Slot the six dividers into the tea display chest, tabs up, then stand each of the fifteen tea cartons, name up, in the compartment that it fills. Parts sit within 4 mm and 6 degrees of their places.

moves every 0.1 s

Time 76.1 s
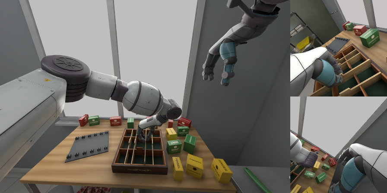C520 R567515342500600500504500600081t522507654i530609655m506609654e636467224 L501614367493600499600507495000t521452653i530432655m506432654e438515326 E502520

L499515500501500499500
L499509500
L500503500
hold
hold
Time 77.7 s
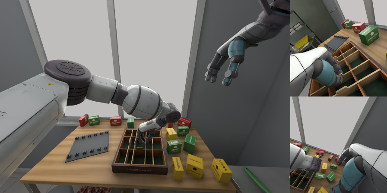C520 R567515338473596497514507599081t522507654i530609655m506609654e640471218 L501619367494600500600506495000t521452653i530432655m506432654e438518327 E502520

R502497492496508519500e512512486
R501495492496509522500e513514484 L500500500
R501493492495509524500e513515483
R502492492495509526500e514518483
R503488493494510527500e515520483
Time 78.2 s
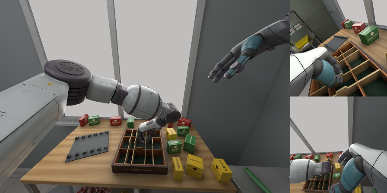C520 R566511334435576497523524594081t522507654i530609655m506609654e647478209 L501619367494600500600506495000t521452653i530432655m506432654e438518327 E502520

R504486494493511529500e516522484
R506484496492511532500e516524484
R508482497492511534500e517527484
R511480499491512535500e517529485
R514478501489512537500e516531487
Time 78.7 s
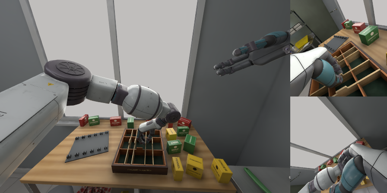C520 R569499333403524507519551584081t522507654i530609655m506609654e656492201 L501619367494600500600506495000t521452653i530432655m506432654e437518327 E502520

R518478503488511538500e516533489
R522479505487510539500e516535491
R526480508486509541500e515535493
R530484511485509542500e514537496
R533488513483508542500e513537498
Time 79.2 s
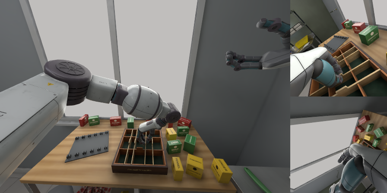C520 R583485337414457526484573566081t522507654i530609655m506609654e663509196 L501619367494600500600506495000t521452653i530432655m506432654e437518327 E502520

R534493516481506543500e513539501
R534499519480504543500e512540505
R534507522479503543500e511541507
R531515525477501543500e509539511
R526522527476500543500
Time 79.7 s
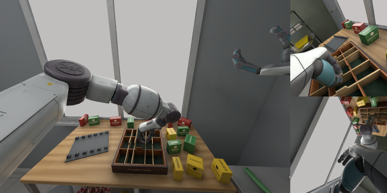C520 R603487350466424555430560540081t522507654i530609655m506609654e669529199 L501619367494600500600506495000t521452653i530432655m506432654e437518327 E502520

R520530529475498542500
R513533530475497540500
R505530528477498533500
R497520523481501523500
R492509518485503515500
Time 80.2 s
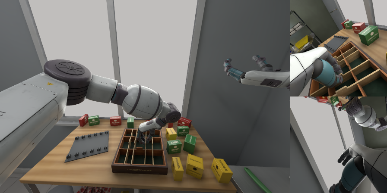C520 R608501365506444583405521521081t522507654i530609655m506609654e671546209 L501619367494600500600506495000t521452653i530432655m506432654e437518327 E502520

R488504514487504510500
R486505513487503508500
R485509513485502508500e499507523
R483513513483501508500e497506525
R479517513481501509500e497506527
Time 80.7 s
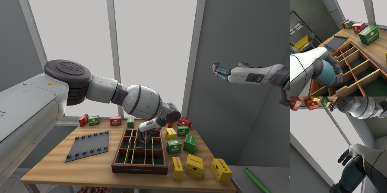C520 R600507373517470594403512521081t522507654i530609655m506609654e671554222 L501619367494600500600506495000t521452653i530432655m506432654e437518327 E502520

R476520511481500508500e496504527
R477523510480500508500e495505528
R480539514474500511500e494505530
R486562519465501517500e493504531
R490575519460503520500e492502530
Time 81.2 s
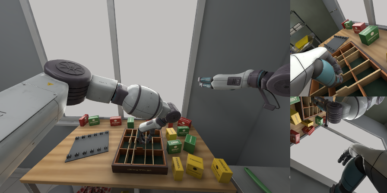C520 R591532381518522596402499519082t522507654i530609655m506609654e668556238 L501619367494600500600506495000t521452653i530432655m506432654e438518327 E502520

R490578513459504520500e492504528
R487573504461505518500e491503527
R485566496463506515500e492502524
R484556491465506513500e491500524
R484551488466505511500e491500524
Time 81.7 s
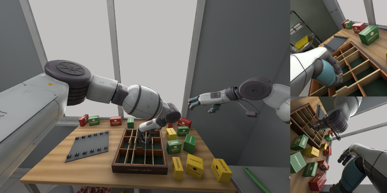C520 R583570379510581557407488534082t522507654i530609655m506609654e663558251 L501619367494600500600506495000t521452653i530432655m506432654e438518327 E502520

R484544488469506509500e490499524
R484539489473506508500e491500521
R485531491478506507500e491500519
R488527493481506505500e493501515
R489522494484506504500e493499514
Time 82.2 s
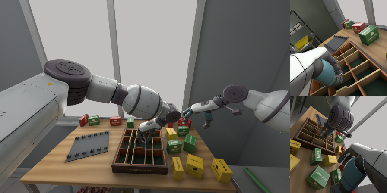C520 R575589372503599517412494548082t522507654i530609655m506609654e659558261 L501619367494600500600506495000t521452653i530432655m506432654e437518327 E502520

R491519494487505503500e495500510
R492514495490504502500e495500509
R495511496492503501500e496501507
R496507498494502501500e498500504
R498505498
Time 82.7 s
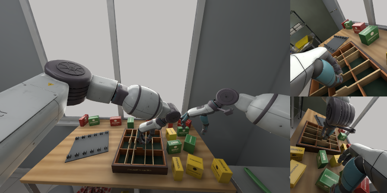C520 R571596370500600501415499553082t522507654i530609655m506609654e657558265 L501619367494600500600506495000t521452653i530432655m506432654e438518327 E502520

R499501499499501500500
hold
R500500500
hold
Lt501489496i499508497
L500501500t500496499i500503499m500502499
Lt500501500i501500500m500499500
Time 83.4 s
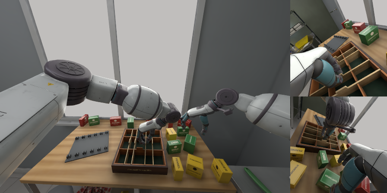C520 R571596369500600500416500554082t522507654i530609655m506609654e657558265 L501619367494600500600506495000t521452653i530432655m506432654e437518327 E502520

R500504500 Li500499500
R500509500 L500500500i500499500m500499500
R500521500 Lt500501500i500499500m500499500
R500531500 Lt500502500i500498500m500497500
R500530499 L500495500t500507500i500494500m500494500
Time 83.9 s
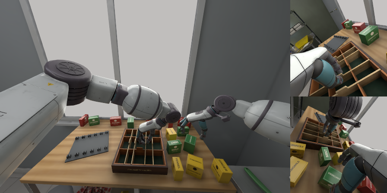C520 R571606369500600500416500554081t522507654i530609655m506609654e657561265 L501619367494600500600506495006t521455654i530429655m506429654e437518327 E502520

R501519500 L500488501t500508500i500492500m500492500
R500509500 L500478502500503500500e496485495
L500472505500507499500e496479493
L502477511500514499500
L504489517500522500500
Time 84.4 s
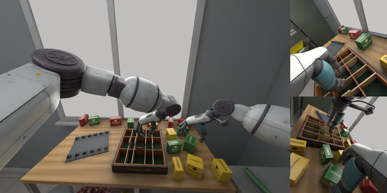C520 R571609370500600500416500554082t522507654i530609655m506609654e657563264 L501609370495600501599505484020t521462654i530422655m505422654e435511325 E502520

L505498522500528500500i499500500
L505500524500531499500
L505501525500532499500e483495496
L504500525500532499500e481494495
L505500524500532498500e479498496
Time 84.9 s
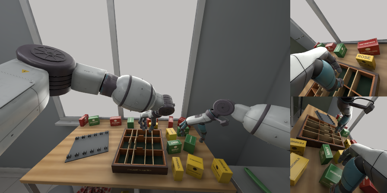C520 R571609369500600500416500554082t522507654i530609655m506609654e657563264 L504608384497600501572503430020t521462654i529422655m506422654e429509323 E502520

L505500525500532498500e475501496
L505501525500533498500e473504496
L505501526500533499500e473506496
L505501525500532499500e476508497
L505501525501532498500e475510497
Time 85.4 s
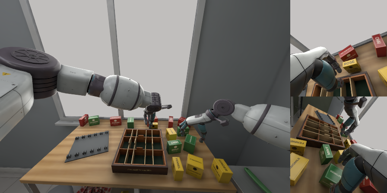C520 R571609369500600500416500554082t522507654i530609655m506609654e657563264 L507608397499600501521501402020t521462654i529422655m506422654e418510321 E502520

L504501525500532498500e476513498
L504502525500533499500e481516500
L504501526500532499500e483517500
L505502526500532498500e488522503
Re500497500 L505501525500530498500e493522503
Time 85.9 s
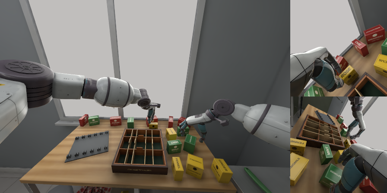C520 R571609369500600500416500554082t522507654i530609655m506609654e657562264 L510608410500600500463500407020t521462654i529422655m506422654e410518321 E502520

L504502522500528499500
L505501521500526499500
L505504520500526499500e501543509
L505504521500526499500e504556510
L505504522500527499500e514561511
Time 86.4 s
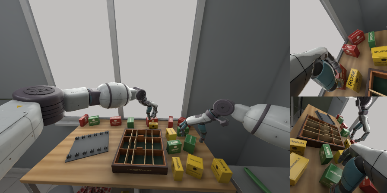C520 R571609369500600500416500554082t522507654i530609655m506609654e657562264 L513609421501600500424501435020t521462654i529422655m506422654e410537326 E502520

L505504522500528500500e528560511
L504504521500527500500e540549511
L504506519500524501500e547531509
L504504514500518501500e541512506
L504501507500511500500
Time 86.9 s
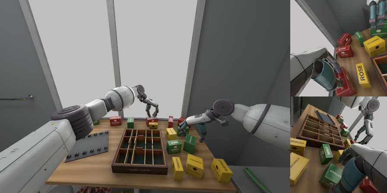C520 R571609369500600500416500554082t522507654i530609655m506609654e657562264 L515611430501600500404501472020t521462654i529422655m506422654e429558330 E502520

L501500502500505500500
hold
hold
hold
hold
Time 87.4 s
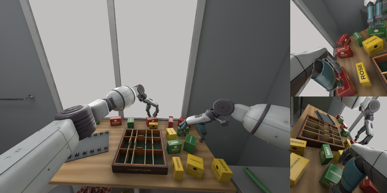C520 R571609369500600500416500554082t522507654i530609655m506609654e657562264 L515611431501600500403501474020t521462654i529422655m506422654e433558331 E502520

hold
R500503501m500498500
R499506502t500504500i500496500m500494500
R499512502t500507500i500493500m500491500
R499517501t500510500i500490500m500490500
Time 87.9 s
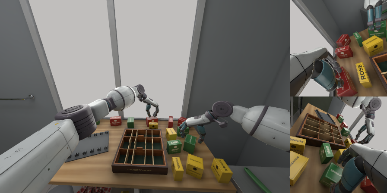C520 R571613370500600500416500554070t522512654i530604655m506602655e657563265 L515611431501600500403501474020t521462654i529422655m506422654e433558331 E502520

R500516500t500510500i500489500m500490500
R500510500t500509500i500489500m500495500
Rt499508500i500495500m500501500
Rt500500499m500499499
Rt500507499i500494499m500496499
Rt501513498i500490498m500494499
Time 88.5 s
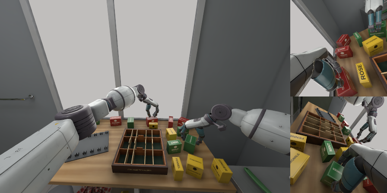C520 R571616370500600500416500554057t521518653i530595655m506596654e657565265 L515611431501600500403501474020t521462654i529422655m506422654e432558331 E502520

R500495500t501515498i500490498
R500487500t501517497i500488498m500493499
R500471500e500489502
R499459499e500484503
R492454497500499501500t501517498e498485506
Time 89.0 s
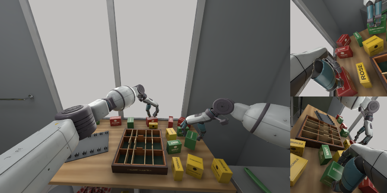C520 R571606370500600501416500554054t522519653i530594654m506594654e657561265 L515611431501600500403501474020t521462654i529422655m506422654e432558331 E502520

R482460494500497500500e496489509
R466473490500493500500e492493515 L500500501
R452488485499491500500e487498522
R443497482499489500500e485501524
R439499481500488500500e482502527
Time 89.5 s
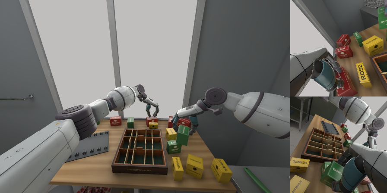C520 R551594364500600500410500543054t522519653i530594654m506594654e652558274 L515611431501600500403501474020t521462654i529422655m506422654e433558331 E502520

R437499480500488500500e479502530
R437500479500488501500e475503532
R438499480500488501500e472502533
R438498480500488501500e469501534
R438499480500488500500e466502535
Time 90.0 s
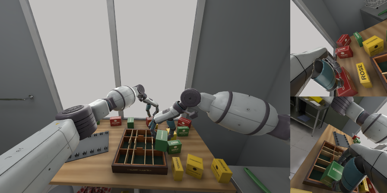C520 R518594353500600500402500522054t522519653i530594654m506594654e638559291 L515611431501600500403501474020t521462654i529422655m506422654e433558331 E502520

R439500480500488500500e464502534
R445503482500489501500e465503530
R455507485500491501500e471505523
R471507491500495501500
R485505495500498501500
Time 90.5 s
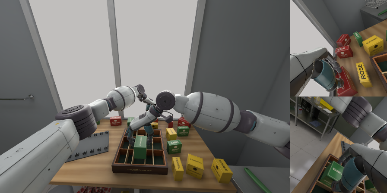C520 R492596345500600501400500505054t522519653i530594654m506594654e622560305 L515611431501600500403501474020t521462654i529422655m506422654e433558331 E502520

R495503498500499501500
hold
R501499500
hold
Lt500501500i500499500m500499500
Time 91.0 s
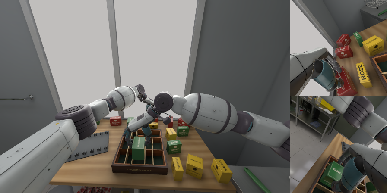C520 R491597344499600501400499504054t522519653i530594654m506594654e621561306 L515611431501600500403501474020t521462654i529422655m506422654e433558331 E502520

R500502500 Lt500505500i500495500m500496500
R499504500 Lt500508500i500492500m500492500
R499506500501500500500 Lt500510500i500490500m500490500
R499506500 Lt500511500i500490500m500489500
R500509499 Lt501511500i500489500m500490500
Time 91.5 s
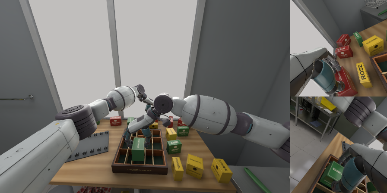C520 R490599344499600501400499504054t522519653i530594654m506594654e621562305 L515611431501600500403501474043t521473654i529411655m505410654e433558331 E502520

R500511499 Lt501511500i500489500m500490500
R500512500 Lt500511500i500489500m500489500
R500510500 Lt500511500i500489500m500489500
R500510500 Lt500511500i500490500m500489500
R500511500e501502499 Lt500511500i500490500m500489500
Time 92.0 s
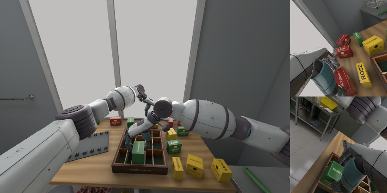C520 R490605344499600501400499504054t522519653i530594654m506594654e621566305 L515611431501600500403501474078t521491654i530393655m505393654e433558331 E502520

R500516500t502517498 Lt500511500i500490500m500489500
R500519500 Lt500511500i500489500m500490500
R500519500 Lt500511499i500489499m500490500
R500513500 Lm500493500
R500506500 Li500496500
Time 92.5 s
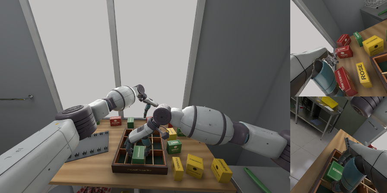C520 R490614344499600501400499504054t522519653i530594654m506594654e621569304 L515611431501600500403501474111t521507653i530376654m505376655e433558331 E502520

hold
Lt500501500
Li500501500
R500500500t501513499i500491499m500495499 Lt500496500i500501500m501502500
R500501500t500504500i500497500m500498500 L500503500t500493500i500504500m501505500
Rt500499500i500501500m500501500 L500507501500500501500t500490500i500507500m500508500
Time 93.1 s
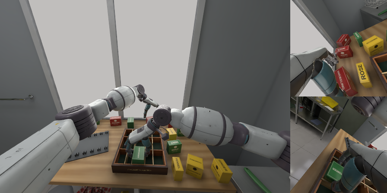C520 R490614344499600501400499504055t522518653i530594655m506594654e621570304 L515611431501600500403501474107t521505653i530376655m506378654e433558331 E502520

L500513501t500490500i500510500m500510500
R500500500i500501500m500501500 L500518501t500490500i500510500m500511500
Rt500499500i500501500m500501500 L499516501t500494500i500510500m500505500
R500499500t500497500i500503500m500503500 L499510501t500499500i500499500m499500500
R500494500t500494500i500507500m500507500 Lt500492501i500501500m500502500
